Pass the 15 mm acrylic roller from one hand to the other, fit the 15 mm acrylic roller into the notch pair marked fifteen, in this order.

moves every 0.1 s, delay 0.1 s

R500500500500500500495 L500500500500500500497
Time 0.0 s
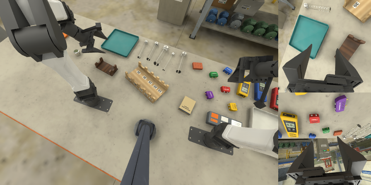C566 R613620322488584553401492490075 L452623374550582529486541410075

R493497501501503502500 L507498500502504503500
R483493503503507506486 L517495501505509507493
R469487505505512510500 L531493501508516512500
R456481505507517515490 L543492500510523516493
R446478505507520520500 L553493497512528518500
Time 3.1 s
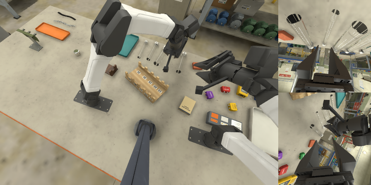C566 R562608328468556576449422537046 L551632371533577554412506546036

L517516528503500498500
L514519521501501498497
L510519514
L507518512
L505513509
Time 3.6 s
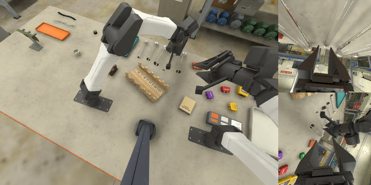C566 R562608328468556576449422537046 L556639380536575556412507547033

L504507506500500500466
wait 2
L502504502500501500500
L502504502
L499495500498501498500
L495482496495501495500
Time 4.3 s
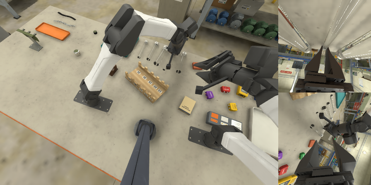C566 R562608328468556576449422537046 L557641382536574556412507547013

L493463491491502488500
L494443486489503480500
R494499502 L494436479486504473500
R483497505 L491444472484506469500
R471497509 L487461466482507468500
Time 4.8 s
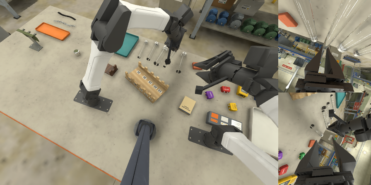C566 R561608328468556576450422537046 L555625377554572543418533548013

R463498512500501500500 L485475463481506468500
R461502515 L486482462482506471500
R464507517501502500500 L487483465485506474500
R471510517 L490483472489505478500
R477508514 L491484478491504482500
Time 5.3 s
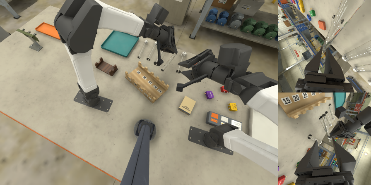C566 R544612333469559575449423539046 L549614359588544517453580537013

R485505510 L494487485494502488500
hold
hold
L498493499
R498499503501501501496
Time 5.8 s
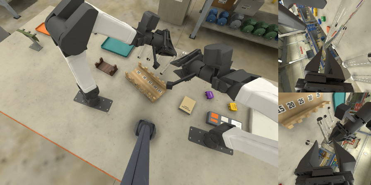C566 R539614335469558576449423538046 L547612354593534513463588532013

R497501508501500501500
R496503515502498501497
R495507521502497500500
R495506526502497501500
R495504525503497501500
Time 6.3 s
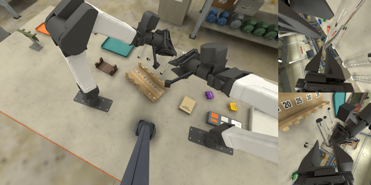C566 R537617341467558575449423537039 L547612354593534513463588532013

R496502522503497502500
R497500516
R498498510
hold
R498495505502499500461
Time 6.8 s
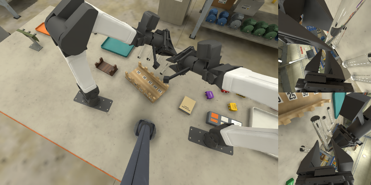C566 R537619346465556575449422535039 L547612354593534513463588532013

hold
hold
hold
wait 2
L498493498500501498520
hold
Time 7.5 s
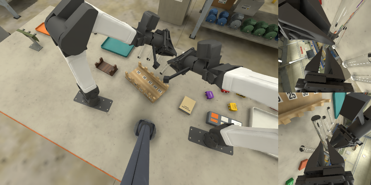C566 R537619346465557575448422535014 L547612354593534513463588532013

hold
hold
L497492501
L490487507501500499500
L481480515503500501500
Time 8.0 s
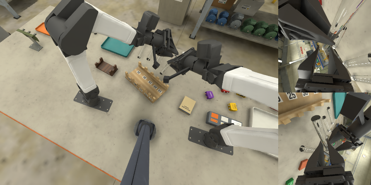C566 R537619346465556575448422535014 L547612354593534512464588532033

L470475521505500503500
R498496501 L462472522508499505500
R496500489499502499500 L456475519511498508500
R494505474497506497500 L456478515512497510500
R488509456496508495500 L460482511512497509500
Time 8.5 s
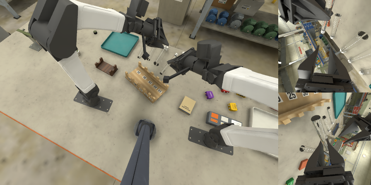C566 R536620345466557575448422536014 L532605363589541517455581537033

R485511449496509494500 L465484508511498508500
R486512452497510495500 L472487506509498507500
R490513460498509496500 L479488505507498505500
R493515468498507496500
R495515476498505496500 L494492503
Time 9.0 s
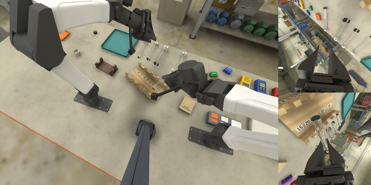C566 R529625323482564575448429548014 L516601365582551526443568546033

R498510486
hold
hold
R502508498
R499513496498500500500
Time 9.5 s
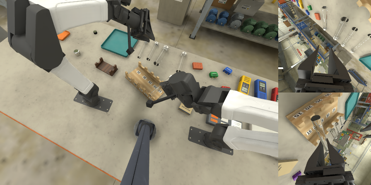C566 R527627319485564575448430549014 L516601366582551526443568546033

R495519494497498502500
R494521495
R495520497498499503500
R496517498
R496515498
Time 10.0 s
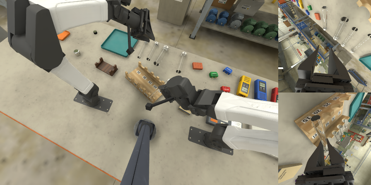C566 R526634317483566573448431551014 L516601366582551526443568546033

R498515498
R499515498
R500510498
hold
R502510495498499498500
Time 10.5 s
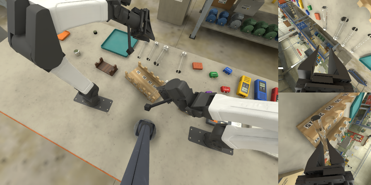C566 R525637318481565574451429550014 L516601366582551526443568546033

hold
R503510495498499498518
hold
hold
hold
R502506496
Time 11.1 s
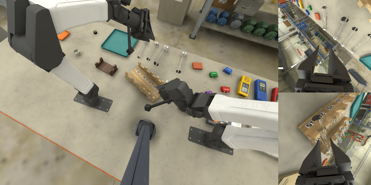C566 R525638318481565574450429550032 L516601366582551526443568546033

R506496491499500499500
R512483485500500499500
R516466484501501501500
R518457487502501502504
R518455490501500502500
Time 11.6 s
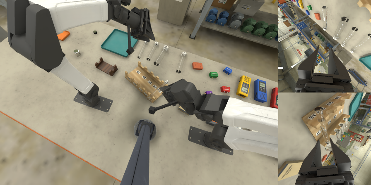C566 R531629312481565573450429550036 L516601366582551526443568546033

R519458492
R516465494
R513473497500500500500
R507483498
R503491499
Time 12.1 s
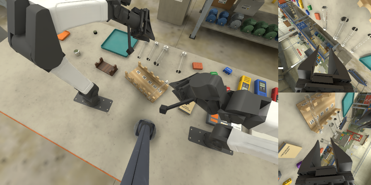C566 R537615310481565574451429550036 L516601366582551526443568546033

R501495499
hold
hold
hold
hold
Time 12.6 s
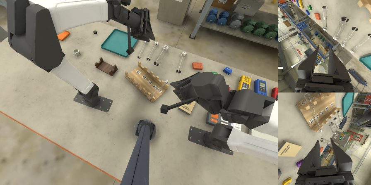C566 R537615310481565574451429550036 L516601366582551526443568546033

hold
hold
hold
hold
hold
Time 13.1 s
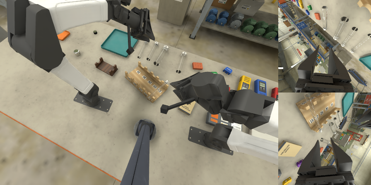C566 R537615310481565574451429550036 L516601366582551526443568546033

done
